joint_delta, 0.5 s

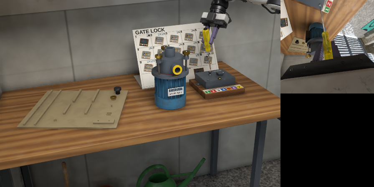R joints -59 114 98 88 94 103 -122, 759 260 259, -8 56 -82, -99 -13 1, 26. Torso joints 665. Base. Camera -117 1406 663, 69 -59 -41, -66 -75 -5

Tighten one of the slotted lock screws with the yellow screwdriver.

R708523733279394612332474 B500500500
